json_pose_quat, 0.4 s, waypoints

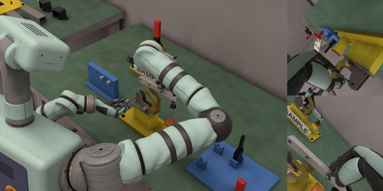R 525 -136 223, -5 1 -100, 98 -22 -5, 3, tips 13 29 104, 18 45 106, 5 46 106. L 472 -13 137, 97 -22 -6, 23 95 21, 2, tips 13 -29 104, 13 -50 105, 6 -37 53. Base. Camera -344 -616 1034, 64 41 -65, 55 -84 1
{"right": {"position": [0.525, -0.136, 0.223], "rotation": [0.017, -0.779, -0.626, 0.016], "gripper": 0.003, "thumb": [0.013, 0.029, 0.104], "index": [0.018, 0.045, 0.106], "middle": [0.005, 0.046, 0.106]}, "left": {"position": [0.472, -0.013, 0.137], "rotation": [0.687, 0.157, 0.710, -0.003], "gripper": 0.002, "thumb": [0.013, -0.029, 0.104], "index": [0.013, -0.050, 0.105], "middle": [0.006, -0.037, 0.053]}, "base": [0.000, 0.000, 0.000]}

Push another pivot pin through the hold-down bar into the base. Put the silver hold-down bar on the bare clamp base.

{"right": {"position": [0.523, -0.136, 0.199], "rotation": [0.018, -0.783, -0.621, -0.013], "gripper": 0.000, "thumb": [0.018, 0.065, 0.083], "index": [0.015, 0.020, 0.093], "middle": [0.004, 0.032, 0.098]}, "left": {"gripper": 0.000, "thumb": [0.015, -0.041, 0.100], "index": [0.015, -0.038, 0.101]}}
